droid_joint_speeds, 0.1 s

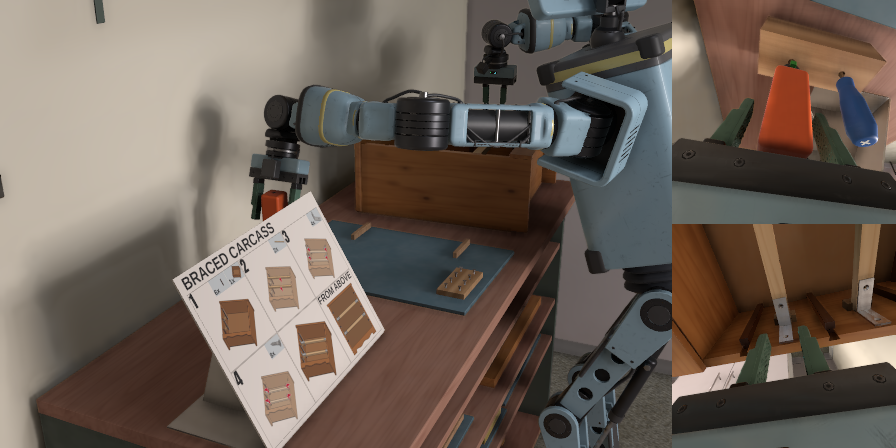R joints 138 59 -114 103 -78 89 -59, 473 -352 219, 1 -5 -100, 98 19 0, 34. L joints 123 56 -110 64 -99 90 -76, 552 577 178, -3 34 -94, -99 -11 -1, 70. Torso joints 463. Base. Camera -406 1765 750, 52 -77 -36, -83 -55 -2

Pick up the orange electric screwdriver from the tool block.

[0.00, -0.01, 0.00, -0.01, 0.00, 0.00, 0.00, 0.69, -0.09, -0.01, -0.01, -0.01, -0.01, -0.07, 0.03, 0.43, -0.001, 0.000, 0.000, 0.00]
